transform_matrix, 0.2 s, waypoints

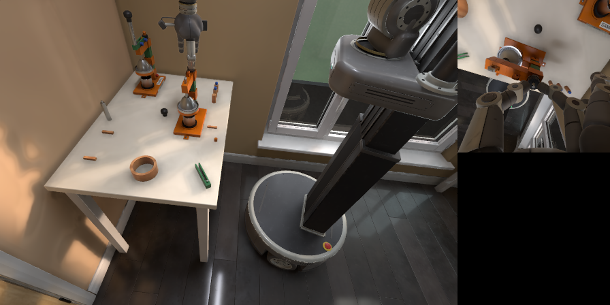R 664 23 1022, 0 0 -100, 53 -85 0, 14, tips 0 -20 175, 30 112 167, 0 18 176, -30 112 167. Base. Camera 254 767 1426, 18 -65 -74, -93 -35 8
matrix: 0.846 0.533 0.003 0.664 0.533 -0.846 0.003 0.023 0.004 -0.001 -1.000 1.022; gripper: 0.014; thumb: 0.000 -0.020 0.175; index: 0.030 0.112 0.167; middle: 0.000 0.018 0.176; ring: -0.030 0.112 0.167
base: 0.000 0.000 0.000

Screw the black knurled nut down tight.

matrix: 0.992 0.125 0.004 0.664 0.125 -0.992 0.001 0.023 0.004 0.000 -1.000 1.018; gripper: 0.010; thumb: 0.000 -0.018 0.174; middle: 0.000 0.015 0.176
base: 0.001 0.000 0.000
